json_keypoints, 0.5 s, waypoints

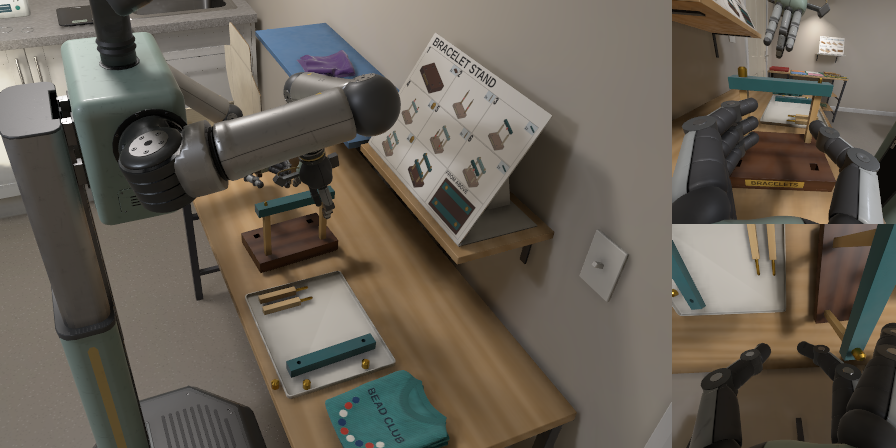R 442 -20 247, 19 3 -98, -5 100 2, 30, tips 0 -25 145, 23 102 130, 0 23 146, -23 100 131. L 406 243 164, 7 -100 0, -100 -7 0, 59, tips 0 39 145, 23 -38 147, 0 -38 147, -23 -37 147. Base. Camera -17 -1105 1113, 33 72 -61, 92 -39 3
{"right": {"points": [419.4, -23.2, 364.3, 443.4, -44.6, 246.0, 441.0, 5.5, 247.0], "thumb": [0.0, -24.8, 145.0], "index": [23.0, 102.1, 129.6], "middle": [0.0, 23.1, 146.3], "ring": [-23.0, 100.5, 131.1]}, "left": {"points": [398.4, 362.6, 163.5, 366.8, 240.2, 163.6, 445.7, 245.4, 163.5], "thumb": [0.0, 39.0, 144.9], "index": [23.0, -37.8, 146.7], "middle": [0.0, -37.8, 146.8], "ring": [-23.0, -37.5, 146.6]}, "base": [0.0, 0.0, 0.000]}

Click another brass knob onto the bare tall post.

{"right": {"points": [370.3, -166.2, 280.8, 384.8, -187.9, 161.0, 378.9, -137.8, 161.8], "thumb": [0.0, -25.4, 144.9], "index": [23.0, 102.4, 129.3], "middle": [0.0, 23.2, 146.2], "ring": [-23.0, 103.8, 127.8]}, "left": {"points": [398.5, 362.8, 163.1, 366.6, 240.4, 163.3, 446.2, 245.7, 163.2], "thumb": [0.0, 39.4, 144.9], "index": [23.0, -38.2, 146.8], "middle": [0.0, -38.2, 146.8], "ring": [-23.0, -37.6, 146.6]}}
